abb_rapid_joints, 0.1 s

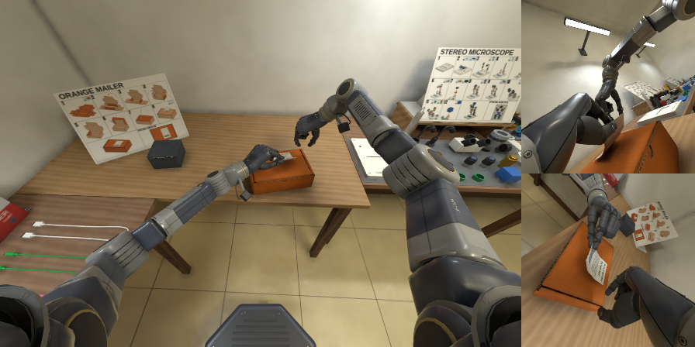R joints 17 84 -67 24 98 -80 -86, 687 -174 891, 17 -8 -98, 8 99 -7, 14, tips 15 27 125, 15 67 125, 6 44 74, -10 40 66, -21 39 60. L joints 29 45 -76 69 -16 23 65, 602 -72 887, 42 -75 -50, -33 39 -86, 0, tips 22 -47 122, 16 -55 126, 6 -45 63, -10 -43 56, -22 -42 51. Torso joints 500. Base. Head 0 48. Camera 113 -1 1360, 67 0 -75, 0 -100 0
T_ROB_R: MoveAbsJ [17.2,83.8,-67.2,24.3,98.4,-79.7,-86.1], vmax, fine, tool0;
T_ROB_R: g_MoveTo 13.9;
T_ROB_R: Set_thumb [15.2,26.6,124.7];
T_ROB_R: Set_index [15.0,67.3,125.4];
T_ROB_R: Set_middle [6.3,43.6,74.2];
T_ROB_R: Set_ring [-9.6,40.4,66.1];
T_ROB_R: Set_little [-20.9,38.8,59.6];
T_ROB_L: MoveAbsJ [28.8,45.5,-76.2,69.3,-15.8,23.3,64.8], vmax, fine, tool0;
T_ROB_L: g_MoveTo 0.0;
T_ROB_L: Set_thumb [22.2,-47.3,122.0];
T_ROB_L: Set_index [16.0,-55.1,126.5];
T_ROB_L: Set_middle [6.3,-44.9,62.9];
T_ROB_L: Set_ring [-10.0,-42.9,55.5];
T_ROB_L: Set_little [-22.0,-42.0,50.5];
Set_torso [500.3];
Set_base [0.0,0.0,0.0];
Set_head [-0.1,48.0];

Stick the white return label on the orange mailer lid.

T_ROB_R: MoveAbsJ [14.1,82.0,-68.1,27.1,97.7,-77.1,-84.4], vmax, fine, tool0;
T_ROB_R: g_MoveTo 13.8;
T_ROB_R: Set_thumb [14.9,27.2,124.5];
T_ROB_R: Set_index [14.9,66.8,125.3];
T_ROB_R: Set_middle [5.9,44.1,74.3];
T_ROB_R: Set_ring [-10.1,40.4,66.1];
T_ROB_R: Set_little [-20.7,38.8,59.7];
T_ROB_L: MoveAbsJ [28.8,43.1,-75.9,68.4,-16.2,24.7,62.8], vmax, fine, tool0;
T_ROB_L: Set_thumb [21.3,-58.3,117.0];
T_ROB_L: Set_index [17.8,-42.2,122.2];
T_ROB_L: Set_ring [-10.1,-43.1,55.4];
T_ROB_L: Set_little [-21.6,-42.0,50.4];
Set_head [0.1,48.1];
